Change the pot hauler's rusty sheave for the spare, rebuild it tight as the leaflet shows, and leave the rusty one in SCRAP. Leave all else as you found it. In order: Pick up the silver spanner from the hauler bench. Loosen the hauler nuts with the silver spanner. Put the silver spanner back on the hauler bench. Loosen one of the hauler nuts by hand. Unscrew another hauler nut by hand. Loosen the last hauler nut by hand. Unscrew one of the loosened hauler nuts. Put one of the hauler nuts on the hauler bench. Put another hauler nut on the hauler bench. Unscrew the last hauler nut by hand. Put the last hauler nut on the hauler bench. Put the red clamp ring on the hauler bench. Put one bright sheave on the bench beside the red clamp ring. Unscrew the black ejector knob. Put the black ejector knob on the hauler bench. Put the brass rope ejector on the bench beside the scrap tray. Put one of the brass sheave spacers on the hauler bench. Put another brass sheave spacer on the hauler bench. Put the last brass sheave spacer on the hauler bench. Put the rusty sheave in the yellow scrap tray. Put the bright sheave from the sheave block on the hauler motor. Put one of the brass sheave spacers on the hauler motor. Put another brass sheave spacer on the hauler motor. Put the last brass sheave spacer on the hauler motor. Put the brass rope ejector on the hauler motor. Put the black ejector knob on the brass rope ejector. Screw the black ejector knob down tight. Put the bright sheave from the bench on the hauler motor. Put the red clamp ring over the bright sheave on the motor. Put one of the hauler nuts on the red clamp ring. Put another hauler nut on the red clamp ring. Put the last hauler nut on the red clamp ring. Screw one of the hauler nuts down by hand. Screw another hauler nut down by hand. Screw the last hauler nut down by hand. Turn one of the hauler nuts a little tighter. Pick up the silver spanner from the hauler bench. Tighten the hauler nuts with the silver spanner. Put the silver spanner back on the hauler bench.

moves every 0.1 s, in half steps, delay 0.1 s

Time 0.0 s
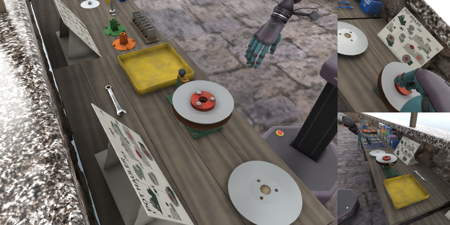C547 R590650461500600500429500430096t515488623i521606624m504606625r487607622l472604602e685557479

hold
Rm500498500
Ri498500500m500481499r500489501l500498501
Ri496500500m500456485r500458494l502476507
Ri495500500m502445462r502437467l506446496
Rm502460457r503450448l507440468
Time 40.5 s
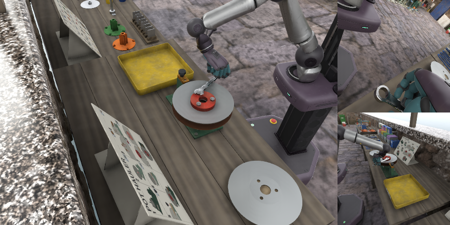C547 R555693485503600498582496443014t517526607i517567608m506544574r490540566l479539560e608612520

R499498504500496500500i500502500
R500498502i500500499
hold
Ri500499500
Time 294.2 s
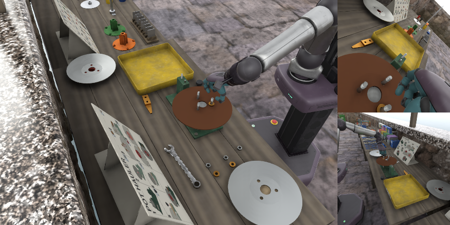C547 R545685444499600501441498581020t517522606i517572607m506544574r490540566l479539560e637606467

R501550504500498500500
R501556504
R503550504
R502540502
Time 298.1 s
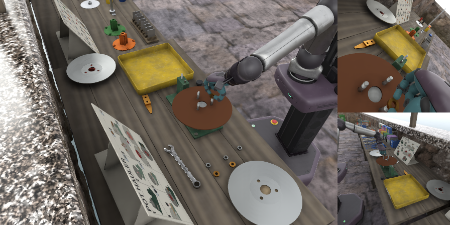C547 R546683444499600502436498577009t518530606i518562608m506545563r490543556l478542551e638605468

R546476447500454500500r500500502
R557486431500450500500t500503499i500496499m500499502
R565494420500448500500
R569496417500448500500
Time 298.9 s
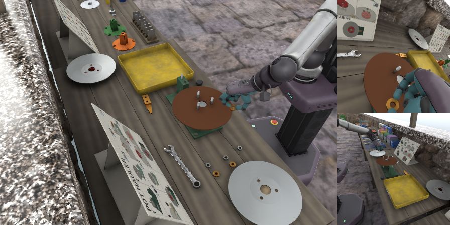C547 R563680421498600501406498533008t517530607i518562608m506544565r490543558l479542552e649599476

R569500417500448500500
R565506420500448500500
R557518431500446500500
R547534443498446500500
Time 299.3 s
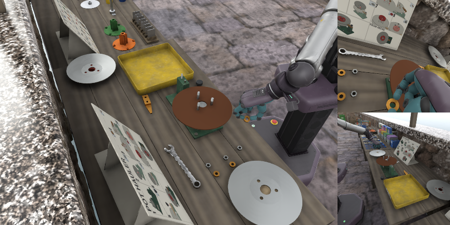C547 R573681408498600501400498506008t517530607i518562608m506544565r490543558l479542552e651598477

R532558464500446500500
R521578478498448500500
R511594492500448500500t500503498i501495498
R506602499498448500500t500504498i501494497m500501499r500500499
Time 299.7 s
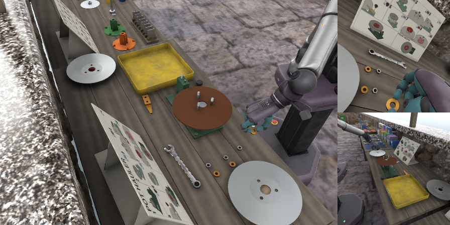C547 R577692403498600500403498477008t518530607i518562608m506544565r490543558l479542552e650599476

R502606502500446500500t500505498i501493497m500501498
R501608504498446500500t500506497
R500604502500450500500t500507496i501492496r500500499l500500499
R501596504498454500500
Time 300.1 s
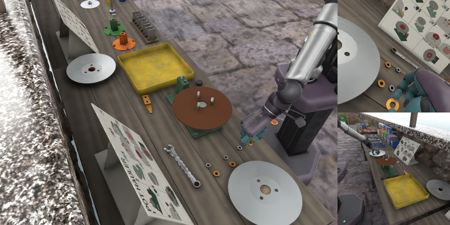C547 R577709403498600500413498451008t518530607i518562608m506545563r490543557l478542551e644601473

R502580502498464500500
R503564504498474498500
R502550502500484500500t500506497m500500499
R500542502t500503498i501495498
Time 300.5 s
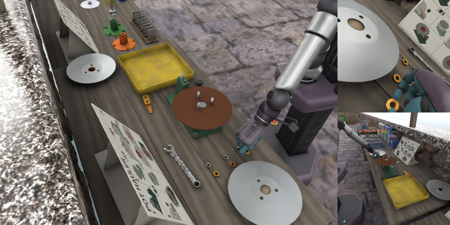C547 R578719403498600499422498437008t518530607i518562608m506545563r490543556l478542551e639604470

R502530502500496500500m500500501l500500501
Rr500500501
hold
R501504504
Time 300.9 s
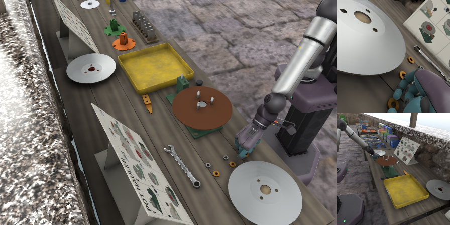C547 R578723402498600499424498435008t518531606i518563608m506545564r490543557l478542552e638606466

Rt500504498i501493497
Rm500500499r499500499
R500498502t500505497i502492496
Rl500500499
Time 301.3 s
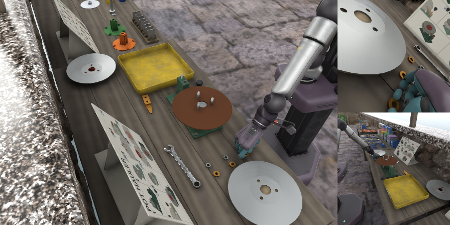C547 R578724402498600499424498435008t518531606i518563608m506545563r490543557l478542552e638606466

Rt500505498r500501499
hold
hold
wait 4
Rt500503499i500496499
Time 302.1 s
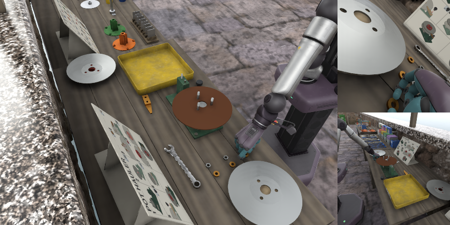C547 R578723402498600499424498435008t518531606i519562608m506545563r490543556l478542551e638606466

Rt500499500i500501500
Rt500497500i500502500
Rt500495501i500505500
Rt499489501i499512500m500499503r500498502l501499502
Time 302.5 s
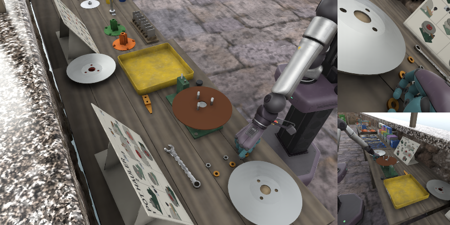C547 R578724402499600499424498435012t518528607i519565608m506545563r490543556l478542551e638606466

Rt498488501i498513500m500500506r500499503l500499503
Rt498492500m500500506r500498507l501498506
Rm500500506r500500505
Rm500499505r500500502l501500503
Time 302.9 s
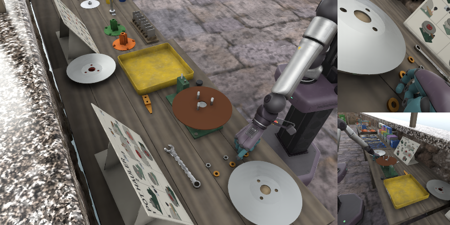C547 R578724402498600499424498435029t516516607i517577608m506544570r490541562l478539556e638606466

Ri499500500m500499504r500500502l500500502
Rr500500502
Rl500500502
R500484502r500500502
R501462504498498502500l501500501
